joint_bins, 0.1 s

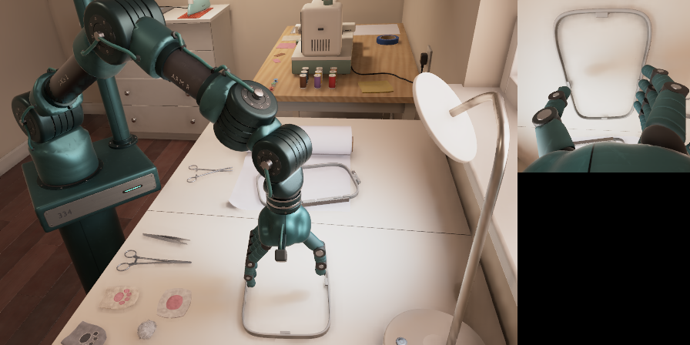R joints -22 54 70 1 56 149, 676 262 66, -1 -1 -100, -61 -79 2, 109, tips 0 -65 144, 35 63 146, 12 63 146, -12 63 146, -35 63 146. Camera 1150 -55 634, -73 43 -53, 54 84 -7

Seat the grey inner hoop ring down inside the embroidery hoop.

128 128 128 128 128 128 221 128 128 128 128 128 128 128 128 128 128 128 128 128 128 128
